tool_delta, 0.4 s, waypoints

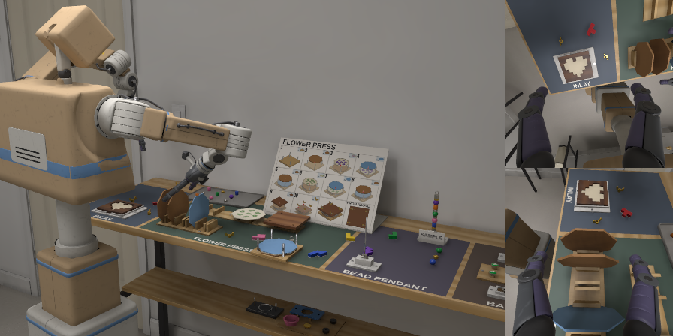R -260 574 1826, -62 71 35, 49 0 87, 126, tips 0 -74 146, 0 74 147. L -454 431 1964, 0 100 0, 78 0 -63, 126, tips 0 75 146, 0 -74 147. Base. Camera 692, 0 26 97, 100 1 0

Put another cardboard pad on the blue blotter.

R472501528t500500500i500499501 L500500500
